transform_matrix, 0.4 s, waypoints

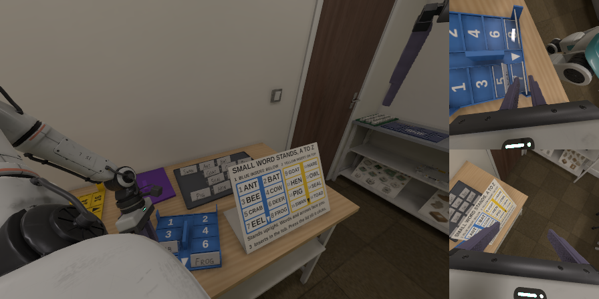R 562 35 521, 40 6 -91, 14 -99 0, 128. L 155 413 56, 3 -45 -89, -53 -76 37, 24. Base. Camera 130 68 586, 57 66 -50, 75 -66 0
right matrix: 0.904 0.138 0.405 0.562 0.126 -0.990 0.057 0.035 0.408 0.000 -0.913 0.521; gripper: 0.128
left matrix: 0.849 -0.528 0.028 0.155 -0.460 -0.764 -0.451 0.413 0.260 0.370 -0.892 0.056; gripper: 0.024
base: 0.000 0.000 0.000

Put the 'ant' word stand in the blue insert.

right matrix: 0.904 0.139 0.405 0.562 0.126 -0.990 0.056 0.035 0.409 0.000 -0.913 0.521
left matrix: 0.849 -0.527 0.028 0.150 -0.460 -0.764 -0.453 0.510 0.260 0.371 -0.891 0.130
